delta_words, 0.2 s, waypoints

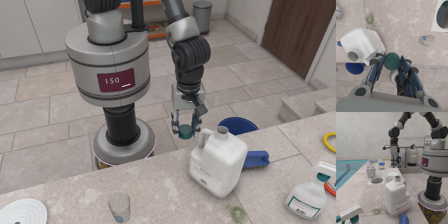R 56 556 549, 0 100 0, -99 0 -12, 44. Camera 898, 0 66 75, 100 0 0

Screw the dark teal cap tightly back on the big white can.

R right 61 up 10 away 24 ccw 7 close 9
